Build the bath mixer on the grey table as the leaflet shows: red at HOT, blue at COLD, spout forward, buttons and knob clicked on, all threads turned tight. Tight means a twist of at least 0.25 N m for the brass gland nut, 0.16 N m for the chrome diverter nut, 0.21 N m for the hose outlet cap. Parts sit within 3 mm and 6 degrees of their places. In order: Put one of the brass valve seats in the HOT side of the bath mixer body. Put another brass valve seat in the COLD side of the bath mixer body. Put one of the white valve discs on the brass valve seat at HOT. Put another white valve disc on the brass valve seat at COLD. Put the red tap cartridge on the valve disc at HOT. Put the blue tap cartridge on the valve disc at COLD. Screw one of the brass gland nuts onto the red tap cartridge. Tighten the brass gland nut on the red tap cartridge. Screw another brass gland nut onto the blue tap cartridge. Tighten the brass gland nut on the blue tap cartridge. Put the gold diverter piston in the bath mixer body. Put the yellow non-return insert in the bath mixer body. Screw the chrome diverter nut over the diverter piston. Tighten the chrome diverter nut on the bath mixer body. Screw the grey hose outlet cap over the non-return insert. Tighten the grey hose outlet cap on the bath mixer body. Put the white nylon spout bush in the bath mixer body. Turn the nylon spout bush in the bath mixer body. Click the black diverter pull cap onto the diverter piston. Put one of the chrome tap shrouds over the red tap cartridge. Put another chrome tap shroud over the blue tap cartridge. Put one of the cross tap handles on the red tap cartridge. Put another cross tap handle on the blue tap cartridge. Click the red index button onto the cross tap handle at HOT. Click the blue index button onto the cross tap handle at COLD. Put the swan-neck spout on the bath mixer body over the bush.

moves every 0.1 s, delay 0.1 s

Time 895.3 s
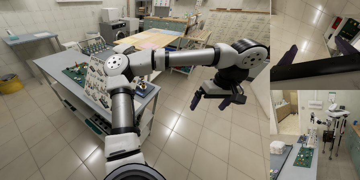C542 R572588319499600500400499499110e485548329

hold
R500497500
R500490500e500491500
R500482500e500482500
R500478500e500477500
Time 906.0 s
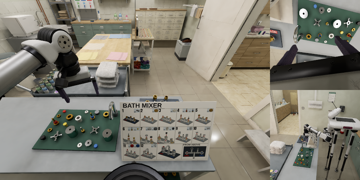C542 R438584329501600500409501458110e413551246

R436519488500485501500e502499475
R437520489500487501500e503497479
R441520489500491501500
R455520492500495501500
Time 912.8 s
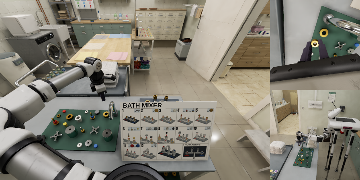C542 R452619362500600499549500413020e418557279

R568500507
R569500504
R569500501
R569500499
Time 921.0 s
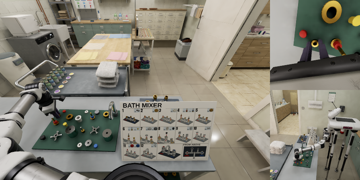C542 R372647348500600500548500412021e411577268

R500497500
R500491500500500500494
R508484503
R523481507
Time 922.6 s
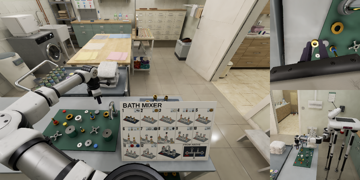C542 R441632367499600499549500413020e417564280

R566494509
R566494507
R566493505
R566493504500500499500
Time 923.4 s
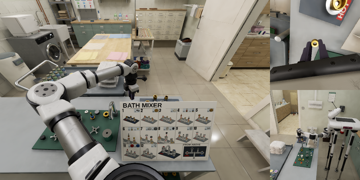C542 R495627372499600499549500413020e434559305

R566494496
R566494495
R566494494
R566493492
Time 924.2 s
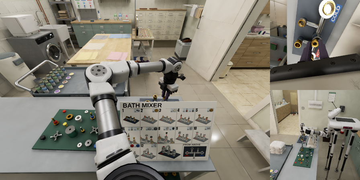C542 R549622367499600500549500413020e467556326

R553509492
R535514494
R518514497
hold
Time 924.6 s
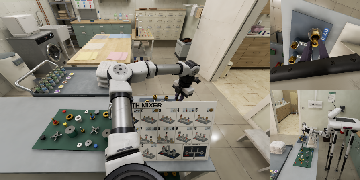C542 R567627364499600500549500413020e484558332

hold
R499500500
hold
R500501501
R500503501
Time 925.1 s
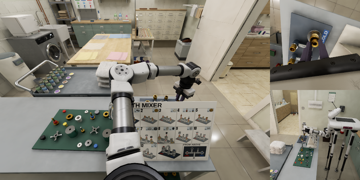C542 R568628364499600500549500413020e485559332

R499506502
R499507501
R500506501
R500503500
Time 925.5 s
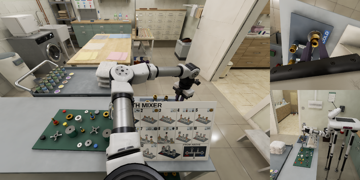C542 R568630365499600500549500413020e485560332

R500502500
hold
hold
hold
R500500500500500500515
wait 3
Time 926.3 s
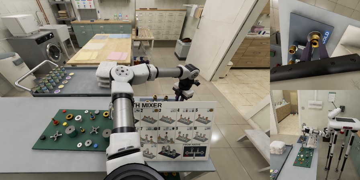C542 R568631365499600500549500413020e485560333

hold
hold
hold
hold
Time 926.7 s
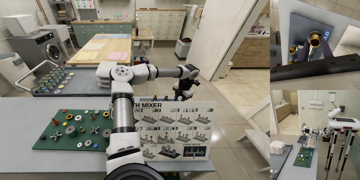C542 R568631365499600500549500413035e485560333

R497493500
R491487501
R474485503
R455488504
R440492505
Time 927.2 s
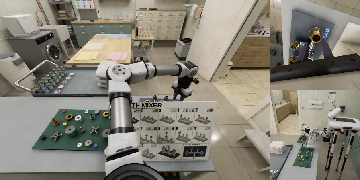C542 R564627365499600500548500413035e481558331

R435496505
R433500506
R433501505e450503476
R433501504
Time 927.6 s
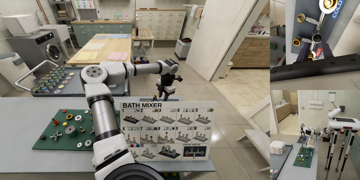C542 R539625367500600500549500413035e461556324

R433501503
R433501502
R433502501
R432502500
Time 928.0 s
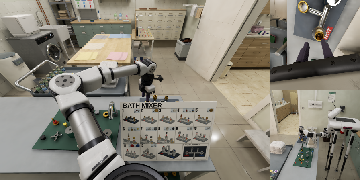C542 R511625368500600500548500413035e442557312

R432502498
R433501496
R433501495
R433501494
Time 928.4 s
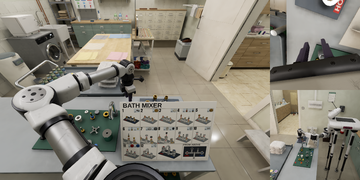C542 R484626367500600500548500413035e428558297

R433501493
R433501492
R433502491
R433502490
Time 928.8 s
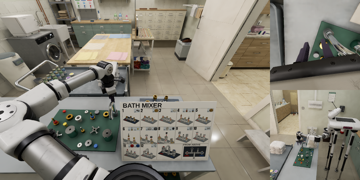C542 R457626364500600499549499413035e419560283

R434502489
R435503488
R439505489
R452508491
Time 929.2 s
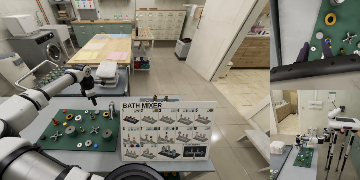C542 R430627359500600499549499413035e414562272

R468509494
R485506498
R495502500
hold
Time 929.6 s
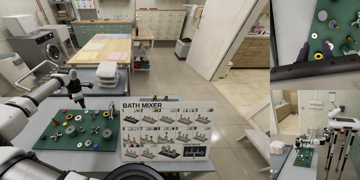C542 R415630357500600499549499413035e413565267

R500500500
hold
R500504500
R500512500
R500521500
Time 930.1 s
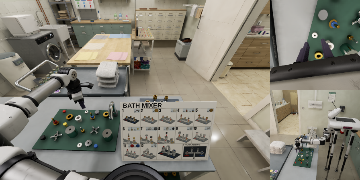C542 R415630357500600499549499413035e412565268

R499528501
R499529500501500500500
R500525500
R500520500
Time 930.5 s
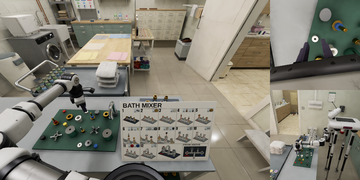C542 R415640357500600499548499413035e412570268

R500515500
R500510500
hold
hold
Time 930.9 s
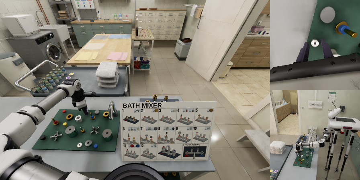C542 R415647357500600500549500413035e412573268

hold
R500500500500500500481
hold
hold
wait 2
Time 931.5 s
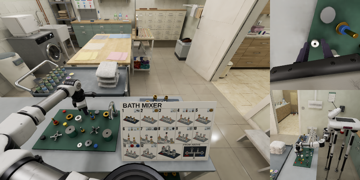C542 R415647357500600500549500413028e412573268

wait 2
R500500500500500500494
R500496500
R500490500
R507480502
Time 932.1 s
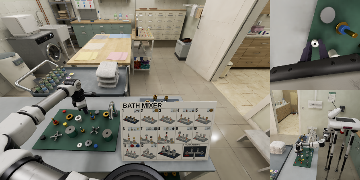C542 R415646357500600500549500413020e412573268

R518471505
R535468509
R550474513
R560483516
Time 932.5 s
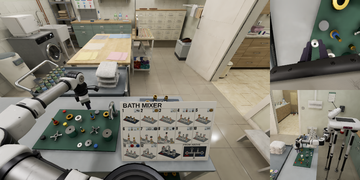C542 R425635359500600500549500413020e413567270

R563490517
R564493516
R566493514
R566493510
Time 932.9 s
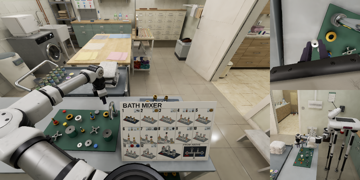C542 R450631366499600500549500413020e417563281

R566494507
R566494504
R567494501
R566494497500500500500
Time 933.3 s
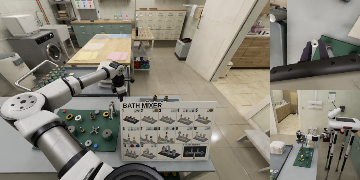C542 R477628369499600500549501413020e425561294

R566495494
R565495493e528498530
R564497493
R555500494
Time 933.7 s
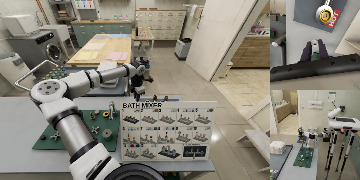C542 R503626367499600500549501413020e436558306

R541504495
R524505497
hold
R502501500
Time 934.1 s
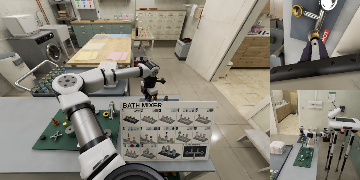C542 R518627365499600500549501413020e445558315

hold
hold
R499503500
R499506500
R500507500
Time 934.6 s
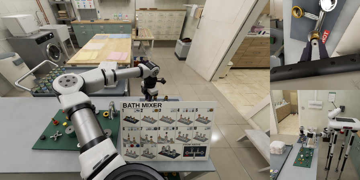C542 R518628366499600500549501413020e445559315

R500506500
hold
R500501500
hold
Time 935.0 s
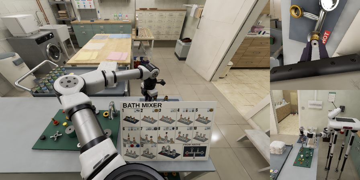C542 R518630365499600500549501413020e445560315

hold
R500500500500500500515
hold
hold
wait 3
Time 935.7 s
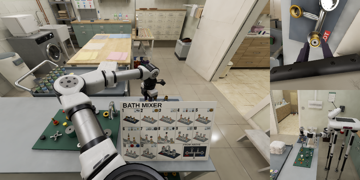C542 R518630365499600500549501413035e445560315

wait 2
R500492500
R498482499
R488468495
R476459490
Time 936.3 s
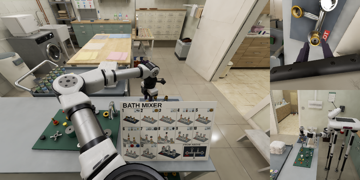C542 R518627365499600500549501413035e445558314

R462460484
R450468479
R442479475
R439485474
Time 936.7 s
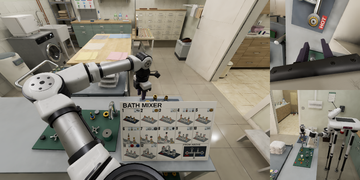C542 R504612360499600501549501413035e435551302

R439490472
R440491470
R441492468
R442491466
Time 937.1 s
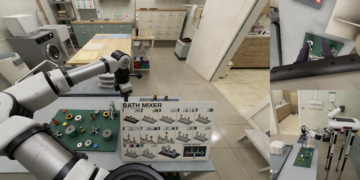C542 R480607348500600501549501413035e421550280

R444491463
R446491460
R447492458
R449493457
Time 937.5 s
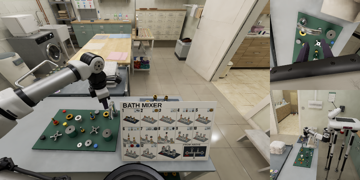C542 R457603333500600501549501413035e413553255

R450498456499500500500
R452506455
R456522459
R463537465
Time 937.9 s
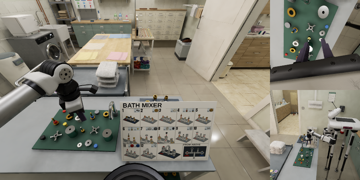C542 R437602315500600500549500413035e412558230

R473551476
R483556485
R492548493
R497534497
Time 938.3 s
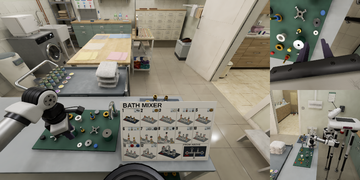C542 R426620304500600500549500413035e414571215

R499518499
R500507500
hold
hold
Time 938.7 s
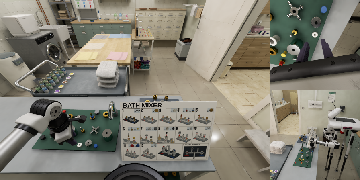C542 R425630303500600500549500413035e414576214

hold
R501508500
R501517500
R501526500
R500529500
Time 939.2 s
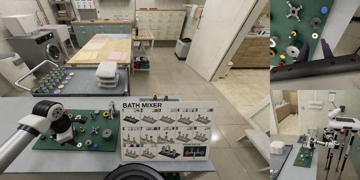C542 R425633303500600500549500413035e414577214

R500528500
R500523500
R500517500
R500512500
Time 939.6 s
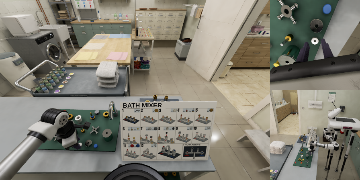C542 R425644303500600500549500413035e414582214

R500507500
hold
hold
hold
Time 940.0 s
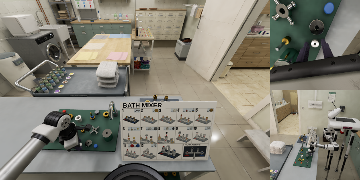C542 R425647303500600500549500413035e414584214

R500500500500500500481
hold
hold
hold
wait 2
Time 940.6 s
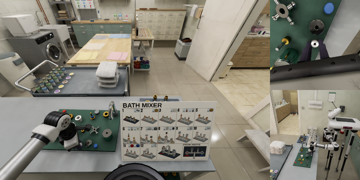C542 R425647303500600500549500413021e414584214

R500496500
R500488500500500500493
R501475500500500500504e499489501
R501460501
R504447503
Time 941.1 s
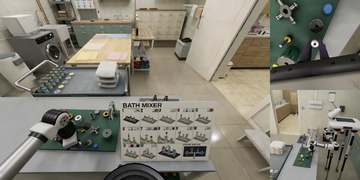C542 R425642303500600500549500413021e414581214

R507438506
R513436510
R520438516
R530446524
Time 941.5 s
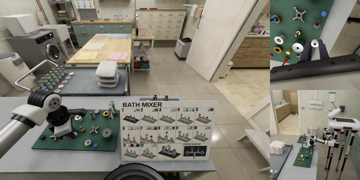C542 R428618306500600500549500413021e414568217

R539457532
R547473538
R551488541
R554500542
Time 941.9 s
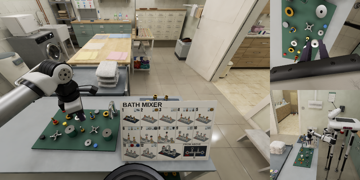C542 R442600318499600499549500413021e412555234

R555505541
R557507539
R558508537
R560508535e518495564
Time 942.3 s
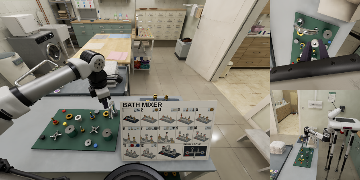C542 R464601334499600499549500413021e415549260

R561508532
R562508530
R563509527e531505558
R564508524e533515558
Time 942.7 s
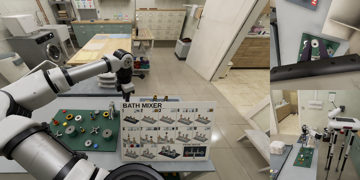C542 R489605347499600499549500413021e424548286

R565508522e538512554
R566508519e544505549
R567507516
R567508513
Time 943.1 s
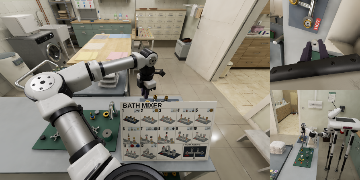C542 R515608357499600500549500413021e440551308

R567508511
R567510509
R568512508
R564520508
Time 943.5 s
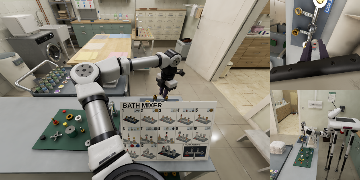C542 R542611361499600500549500413021e462552323

R558529507
R544533506
R526532504
R510523502
